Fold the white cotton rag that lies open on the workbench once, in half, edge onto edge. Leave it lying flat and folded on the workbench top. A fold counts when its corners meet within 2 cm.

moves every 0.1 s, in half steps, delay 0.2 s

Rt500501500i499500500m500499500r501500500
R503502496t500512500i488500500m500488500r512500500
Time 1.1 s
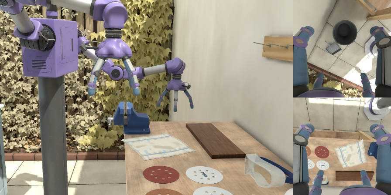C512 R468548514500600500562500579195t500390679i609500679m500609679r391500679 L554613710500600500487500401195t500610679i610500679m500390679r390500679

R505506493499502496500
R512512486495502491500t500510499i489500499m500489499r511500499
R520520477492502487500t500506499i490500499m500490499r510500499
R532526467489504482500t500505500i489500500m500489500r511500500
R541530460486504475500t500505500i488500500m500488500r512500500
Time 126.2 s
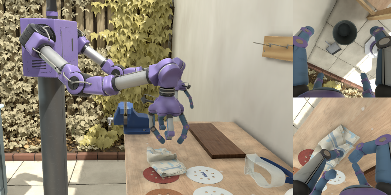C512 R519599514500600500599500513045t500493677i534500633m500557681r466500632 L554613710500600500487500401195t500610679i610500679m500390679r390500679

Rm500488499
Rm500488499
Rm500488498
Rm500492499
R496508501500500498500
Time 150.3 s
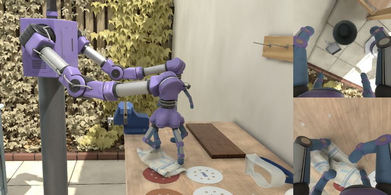C512 R520612518500600500546500411143t500442678i534500633m500605679r466500632 L554613710500600500487500401195t500610679i610500679m500390679r390500679

Rt500473500
hold
hold
hold
R500504502
hold
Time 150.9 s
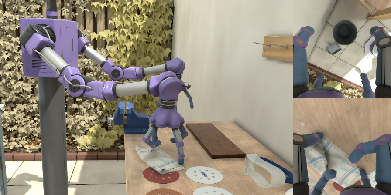C512 R520612518500600500546500411169t500416678i534500633m500605679r466500632 L554613710500600500487500401195t500610679i610500679m500390679r390500679

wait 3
Rt500499503
hold
Rt500497502
Rt500493501
Rt500492500
Rt500492500
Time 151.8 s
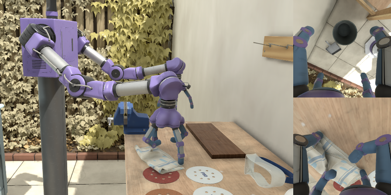C512 R520612518499600501546501411170t500415681i534500633m500605679r466500632 L554613710500600500487500401195t500610679i610500679m500390679r390500679

Rt500492500
Rt500492500
Rt500492500
Rt500492499
Rt500491499
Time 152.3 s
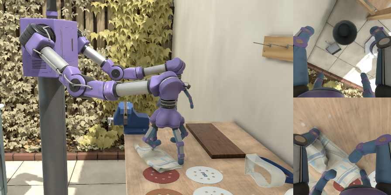C512 R520612518499600501546501411182t500403681i534500633m500605679r466500632 L554613710500600500487500401195t500610679i610500679m500390679r390500679

Rt500491498
Rt500491498
Rt500491497
hold
hold
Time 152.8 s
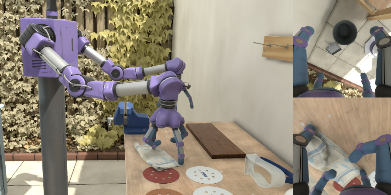C512 R520612518500600500546500411195t500389679i534500633m500605679r466500632 L554613710500600500487500401195t500610679i610500679m500390679r390500679

hold
R496502499500504500500
R492502497500508500500
hold
hold
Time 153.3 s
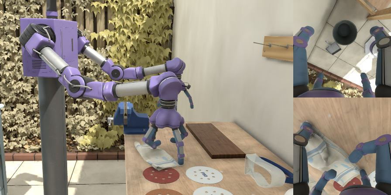C512 R519612518500600499544499410195t500385677i534500633m500605679r466500632 L554613710500600500487500401195t500610679i610500679m500390679r390500679

hold
R498484500
R498466500
R500446500
R500440500
